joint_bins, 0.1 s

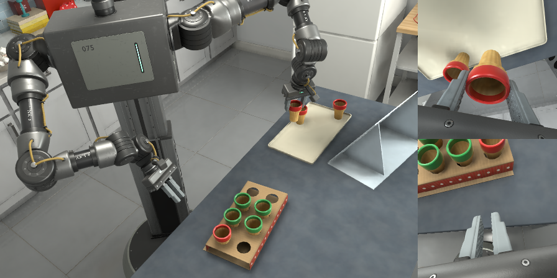R joints 59 1 -103 110 -48 -62 -62, 353 120 973, 38 49 -79, 79 -61 0, 13. L joints 73 118 -116 117 -66 -9 95, 17 606 1013, -28 -4 -96, 14 -99 0, 53. Torso joints 923. Base. Camera 1224 216 1905, -77 3 -63, 12 99 -11

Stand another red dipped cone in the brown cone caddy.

128 128 128 128 128 128 128 31 119 117 137 142 127 126 152 122 128 128 128 128
